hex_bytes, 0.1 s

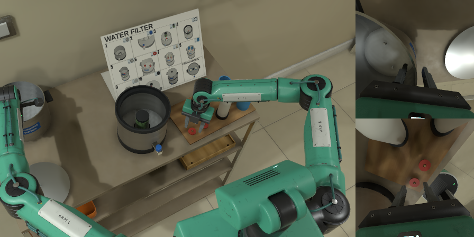R 194 1320 822, -4 100 -9, 94 0 -34, 46. L -442 1293 749, 0 100 0, 20 0 -98, 40. Base. Camera 1374, 8 84 54, 100 -10 0

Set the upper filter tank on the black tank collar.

80080080080080080093E80B8008037FC7E6800FF8800800800
